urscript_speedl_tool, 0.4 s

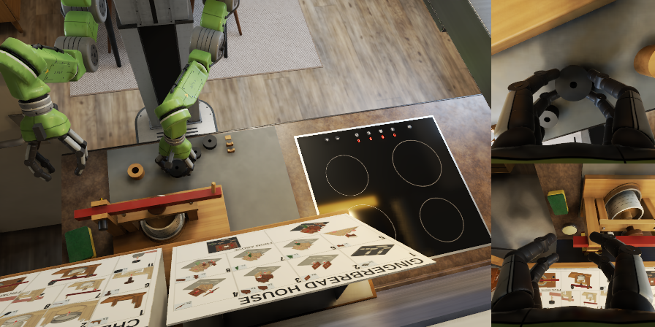R -364 776 305, 14 81 -57, 97 0 24, 50, tips 18 -33 147, 18 33 147, -18 33 147, -18 -33 146. L -132 1028 423, -3 98 -20, -99 0 17, 39, tips 19 28 146, 18 -27 146, -18 -26 145, -18 27 145. Base. Camera 1057, 8 91 40, 100 -9 0

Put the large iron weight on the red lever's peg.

speedl(in_tool([0.000, 0.000, 0.000, 0.00, 0.00, 0.00]), a=5) # right
rq_move(153) # right
set_thumb([0.000, 0.000, 0.000]) # right
set_index([0.000, 0.000, 0.000]) # right
set_middle([0.000, 0.000, 0.000]) # right
set_ring([0.000, 0.000, 0.000]) # right
speedl(in_tool([0.010, 0.000, -0.048, 0.03, 0.09, 0.02]), a=5) # left
rq_move(205) # left
set_thumb([0.000, 0.008, 0.003]) # left
set_index([0.000, -0.014, 0.006]) # left
set_middle([0.000, -0.014, 0.006]) # left
set_ring([0.000, 0.014, 0.004]) # left
set_base([0.000, 0.000, 0.000])
